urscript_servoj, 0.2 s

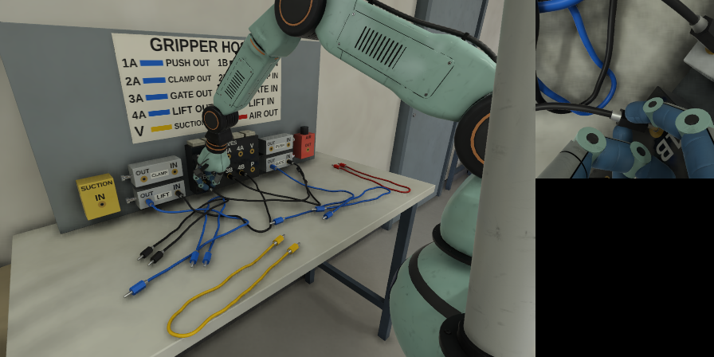R joints -10 48 81 -11 23 17, 656 109 53, 37 1 -93, 93 3 37, 19, tips 0 28 99, 12 2 143, -11 4 143. Torso joints 281. Base. Camera -104 485 413, 72 -58 -37, -63 -78 -1
servoj([-0.1778, 0.8366, 1.4100, -0.1897, 0.3968, 0.3003])
rq_move(221)
set_thumb([0.000, 0.028, 0.099])
set_index([0.012, 0.002, 0.143])
set_middle([-0.011, 0.004, 0.143])
set_torso([0.281])
set_base([0.000, 0.000, 0.0000])

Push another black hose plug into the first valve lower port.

servoj([-0.1861, 0.8149, 1.4547, -0.2805, 0.3305, 0.4104])
rq_move(248)
set_thumb([0.000, 0.028, 0.100])
set_index([-0.002, 0.001, 0.135])
set_middle([0.002, 0.002, 0.136])
